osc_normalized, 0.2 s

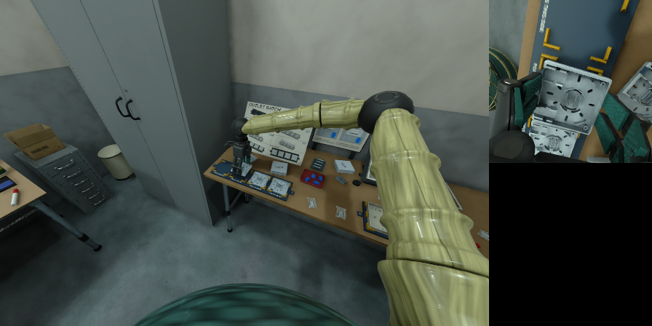R 789 0 859, 0 1 -100, 87 -49 0, 83. Base. Camera 134 -2 1436, 76 -2 -65, -2 -100 0

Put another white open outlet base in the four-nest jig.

[-0.034, 0.015, -0.063, -0.001, -0.011, 0.026, -0.31, 0.000, 0.000, 0.000]
